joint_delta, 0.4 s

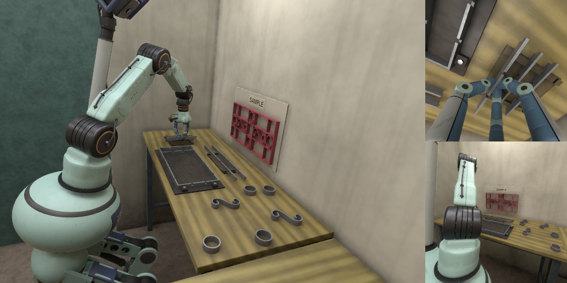R joints -58 35 83 -13 56 -37, 296 483 45, 0 0 -100, -21 98 0, 0, tips 0 -10 146, 5 4 145, -5 4 146. Torso joints 105. Base. Camera 209 -833 507, 18 92 -34, 98 -17 8

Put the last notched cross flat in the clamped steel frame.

R545396635500462461526t500524484i473484476m527483476 B500500500
